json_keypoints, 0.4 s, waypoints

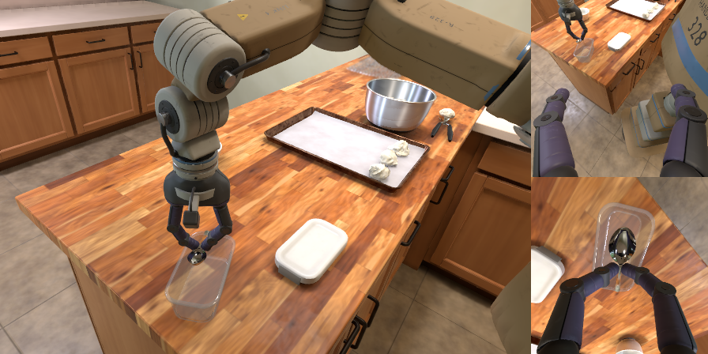R 430 -395 121, -1 -4 -100, 100 -9 -1, 1, tips 0 -9 146, 0 9 146. L 302 73 344, -14 -82 -55, -99 15 3, 126, tips 0 75 146, 0 -74 147. Camera 406 3 526, -15 -81 -56, -99 13 7
{"right": {"points": [431.1, -391.0, 241.0, 419.5, -394.3, 121.1, 440.7, -396.3, 121.0], "thumb": [0.0, -8.6, 145.7], "index": [0.0, 9.3, 146.4]}, "left": {"points": [318.7, 171.8, 410.3, 229.7, 84.1, 346.2, 374.0, 62.0, 342.4], "thumb": [0.0, 74.6, 146.0], "index": [0.0, -74.1, 146.5]}}

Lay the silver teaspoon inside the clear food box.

{"right": {"points": [431.4, -394.5, 211.6, 420.8, -397.7, 91.6, 440.7, -399.7, 91.6], "thumb": [0.0, -4.1, 143.9], "index": [0.0, 2.8, 143.8]}, "left": {"points": [318.5, 172.0, 410.2, 229.4, 84.3, 346.1, 373.8, 62.1, 342.4]}}
